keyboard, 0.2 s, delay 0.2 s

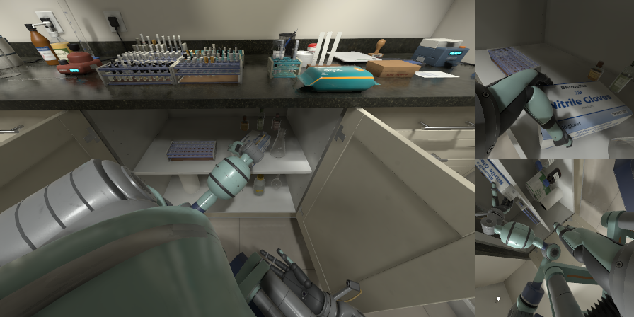R 105 498 118, -66 -72 22, -53 65 54, 29, tips 55 104 74, 27 143 97, 4 154 102, -18 145 97. L 34 499 602, 34 75 57, 85 1 -52, 96, tips 16 21 118, 21 -112 121, 4 -111 122, -13 -116 116. Head 45 42. Camera 558, -1 68 74, 100 1 0

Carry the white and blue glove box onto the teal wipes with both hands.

L> d6 s31 q5
